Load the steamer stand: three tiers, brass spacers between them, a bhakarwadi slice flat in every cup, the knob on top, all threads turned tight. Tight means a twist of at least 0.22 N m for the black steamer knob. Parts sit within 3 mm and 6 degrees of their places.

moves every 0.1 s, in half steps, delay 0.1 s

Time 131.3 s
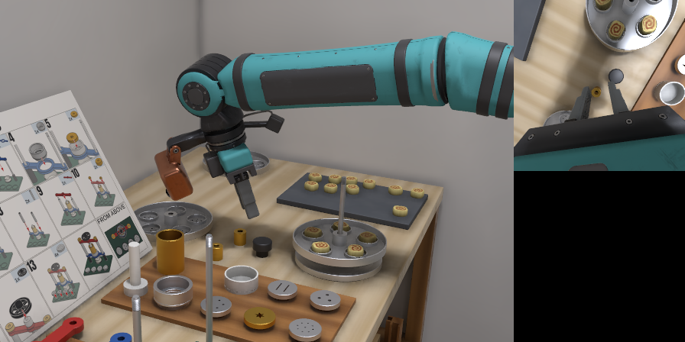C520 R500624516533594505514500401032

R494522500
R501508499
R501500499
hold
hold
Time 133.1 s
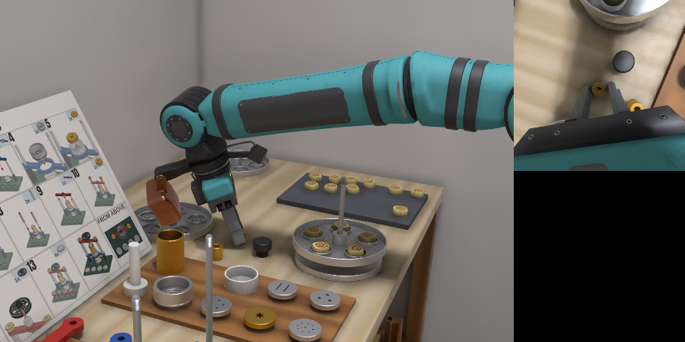C520 R498634517534594503509500400031

R501496499500500500496
hold
R501498499500500500496
hold
R501498499500500500496
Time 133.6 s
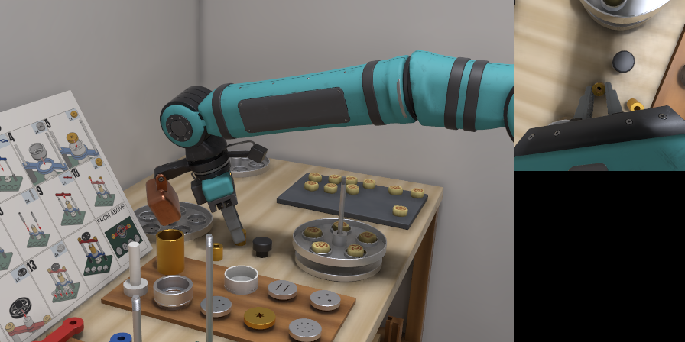C520 R498634517534594503509500400022

hold
R501498499501500501496
hold
hold
R503498497500500500505
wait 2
R501480499
R503460497
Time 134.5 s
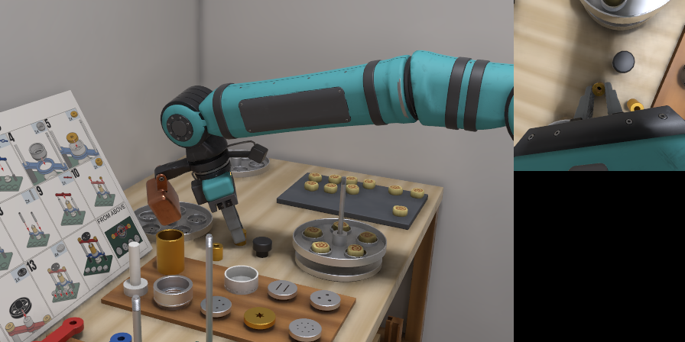C520 R498634517534594503509500400021

R517430492
R538410485
R561404478
R575408473
R582416469
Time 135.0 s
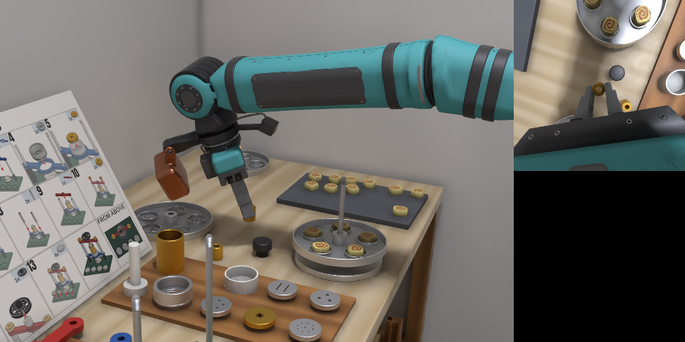C520 R505618514533594503509500400021

R587422468
R590426465
R591428467
R585432466
R575440473
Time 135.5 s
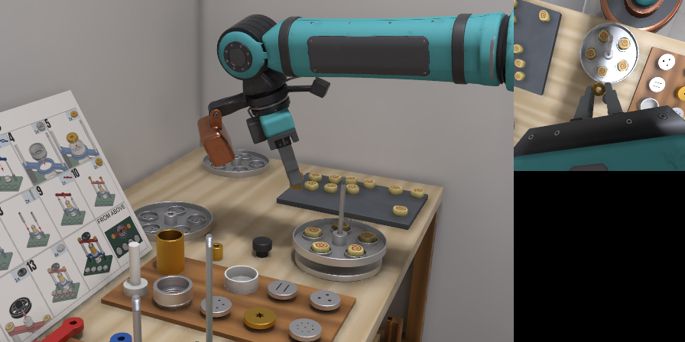C520 R523602508534594503509500400021

R556456479
R538472485
R519484491
hold
hold
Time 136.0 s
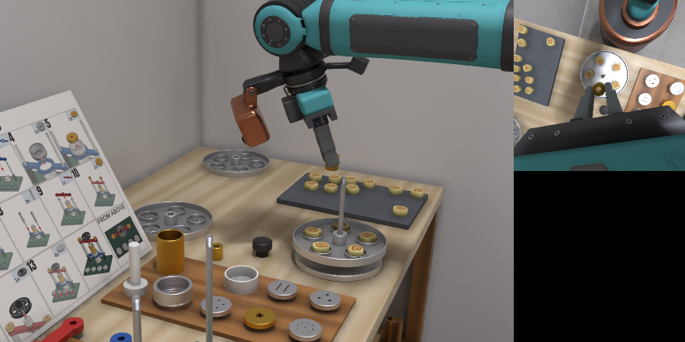C520 R535593504534594503509500400021

hold
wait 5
R516498494
R529500487
R531504486
R522512488
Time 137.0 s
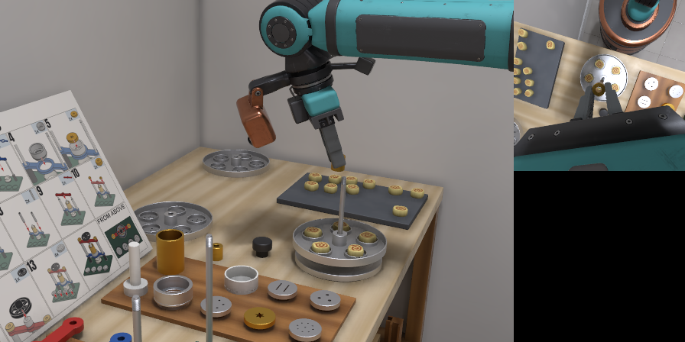C520 R538594503534594503509500400021

R510520493
R504526496
R503524497
R501522499
R501514499
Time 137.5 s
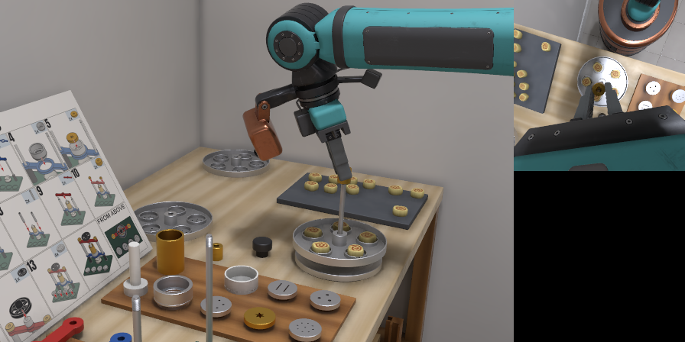C520 R540599502534594503509500400021

hold
hold
hold
R503512497
R503532497
R503558497
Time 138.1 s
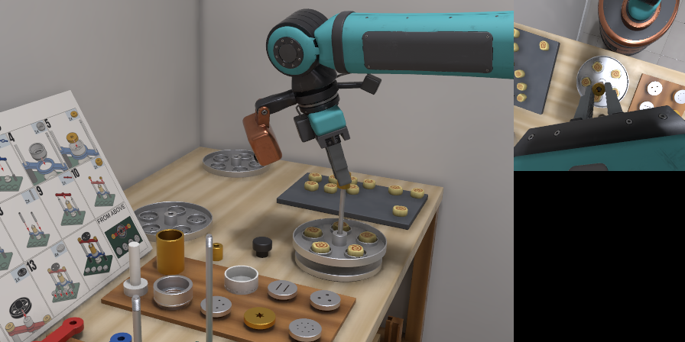C520 R540601502534594503509500400021

R501574499
R501576499
R501568499500500500500
R501550499
R501532499
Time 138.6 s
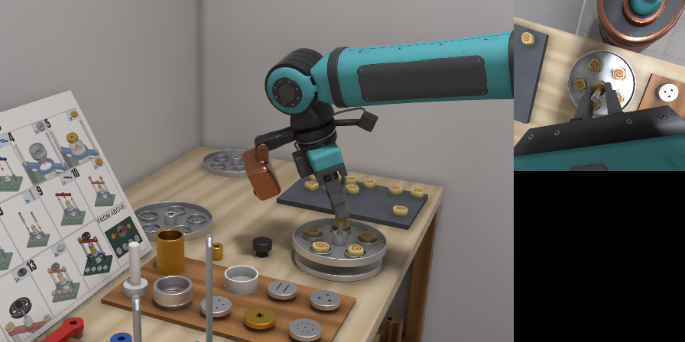C520 R540617502534594503509500400021

R501514499
R503504497500500500511
hold
hold
hold
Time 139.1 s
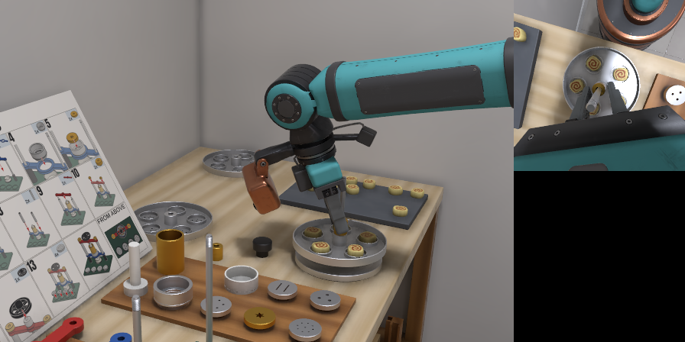C520 R540621502534594503509500400032

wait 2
R501478499
R494460500
R461456508500506503500
R420466518501514507500
R389486532501520510500
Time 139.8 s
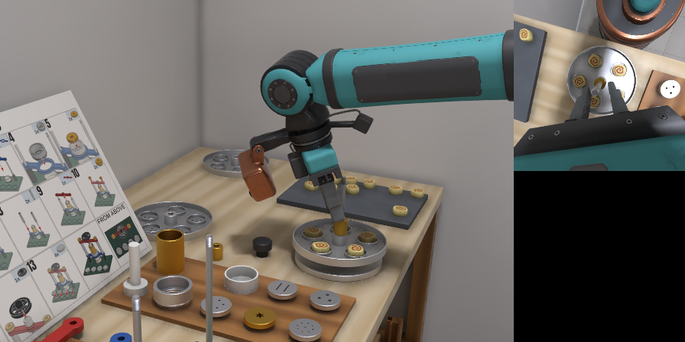C520 R536615503533594502507500400032

R382498542501524513500
R384508547501528516500
R387512550502530517500
R387516553503530519500
R388520555503530519500
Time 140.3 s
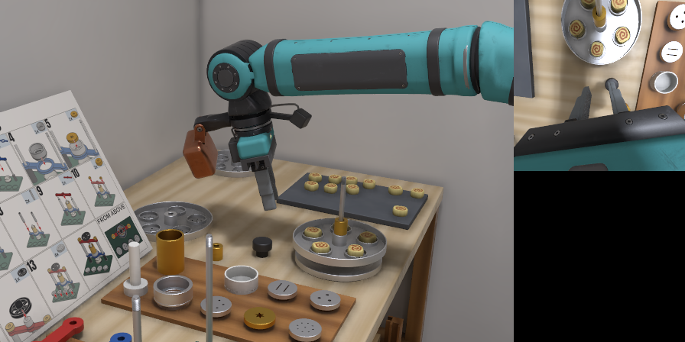C520 R509616513523597497486500401032

R386522556505530517500
R386524556505530517500
R388524558508530517500
R392526556508530517500
R399526553508528517500
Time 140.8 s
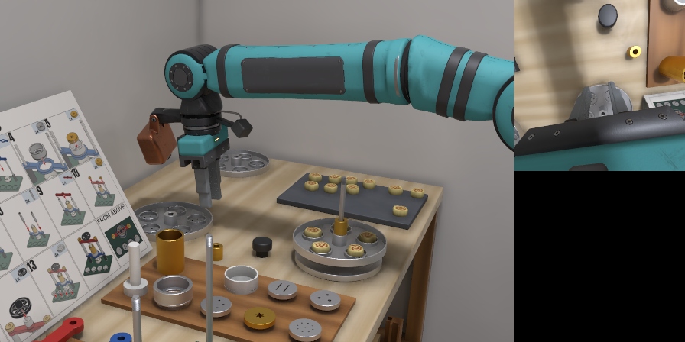C520 R483622526509600497463500407032

R410528546508526515500
R434526535505518512500
R461522519504512507500
R484510506
R496502501
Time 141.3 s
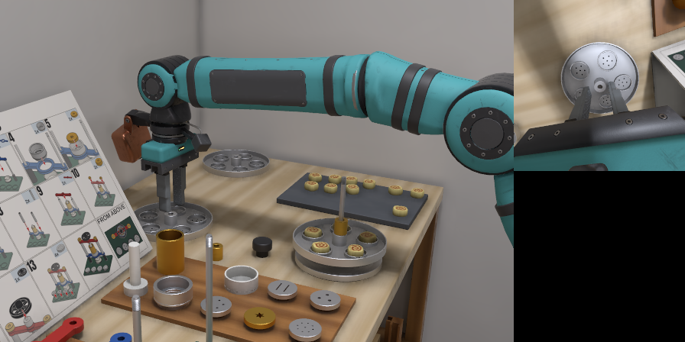C520 R466628535500600500448500414032

hold
hold
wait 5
R501510499
R500524497
R500530497
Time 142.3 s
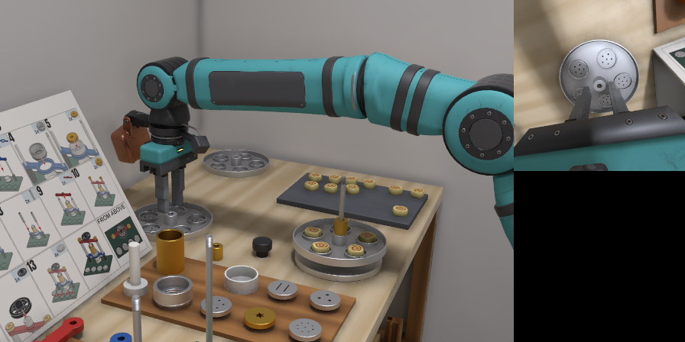C520 R466629535500600500448500414032

R502526496
R503514497
hold
hold
R501496499
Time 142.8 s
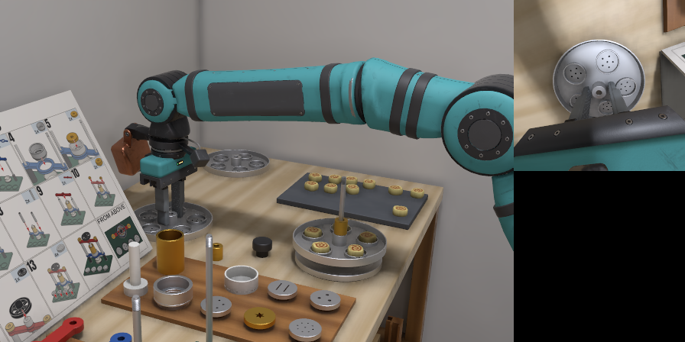C520 R466635535500600500448500414032

R501496499500500500468
hold
hold
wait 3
R506478495
R513456491
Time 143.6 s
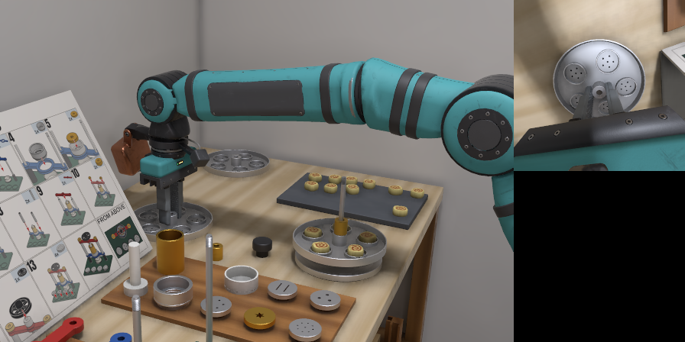C520 R466635535500600500448500414023

R532426476
R552410462500502500500
R570408446
R580416439500504500500
R586426434
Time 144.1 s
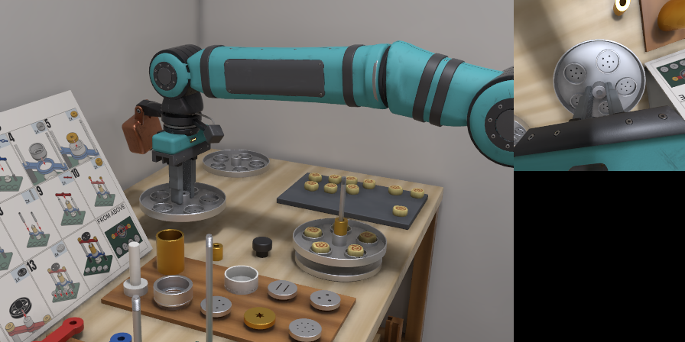C520 R474621529500600500448500415023

R590432433500504500500
R592438431
R593440430500504500500
R593442430
R594442432500504500500
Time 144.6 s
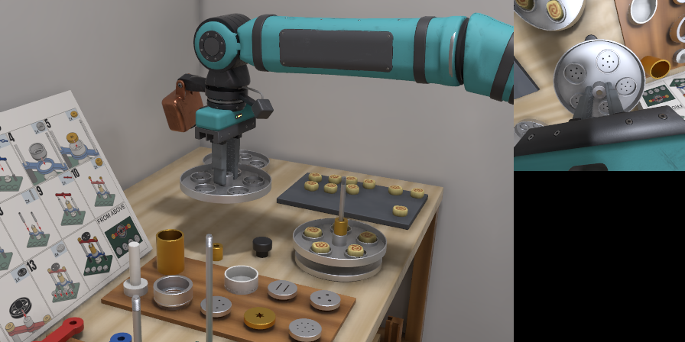C520 R494606514500600500445500416023

R589446434
R580452442500504500500
R559462455
R540474470
R521486484
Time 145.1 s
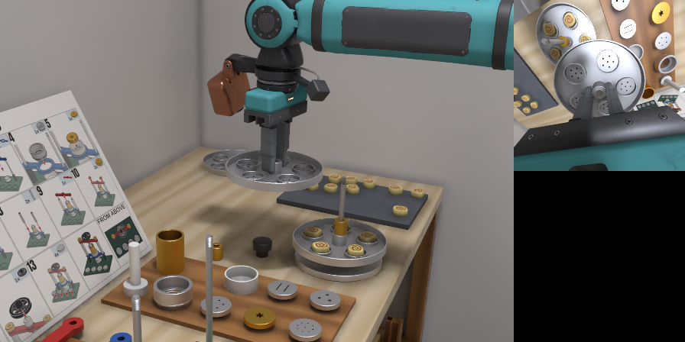C520 R513595501499600500443500418023

R509494492
hold
hold
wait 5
R521496500
R544496504
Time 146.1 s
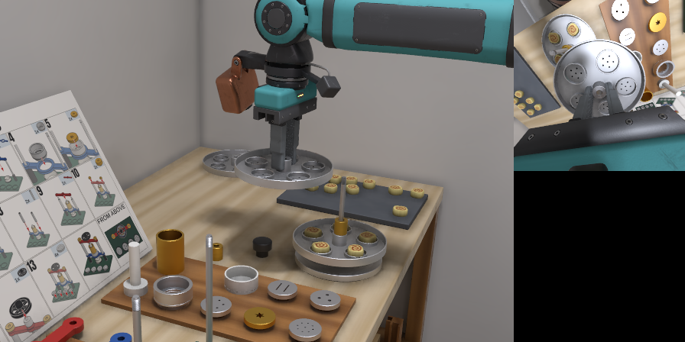C520 R515594499500600500443500418023

R579496507
R600496510
R604496509
R590498508
R561506505
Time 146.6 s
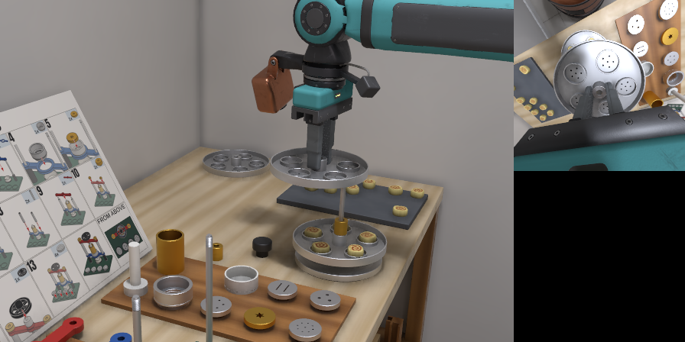C520 R532594501499600500443499418023

R535512503
R514518501
R506522497
R503524497
R501522499
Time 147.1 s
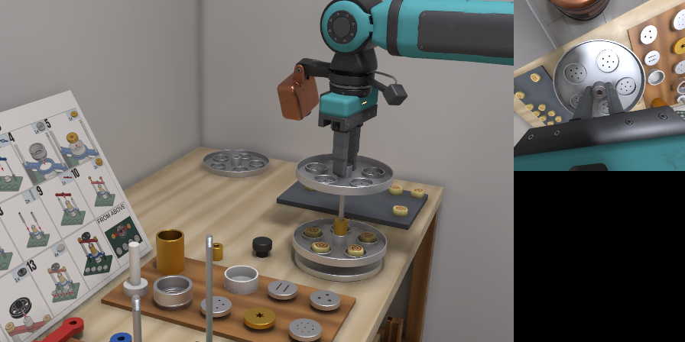C520 R540598502500600500443500418023

hold
R501504499
hold
hold
R503514497
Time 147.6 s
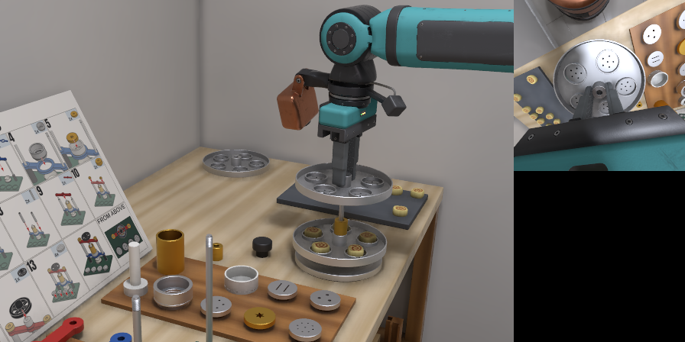C520 R540601502500600500443500418023

R503536497
R501558499
R501568499
R501556499
R503538497500502500500
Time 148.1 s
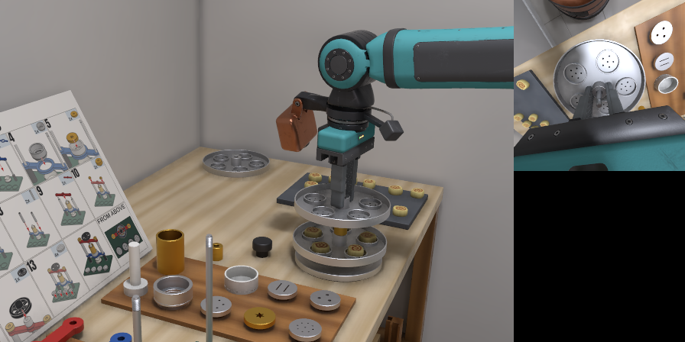C520 R540612502500600500443500418023

R503516497
R501504499500500500510
R501498499500500500509
hold
hold
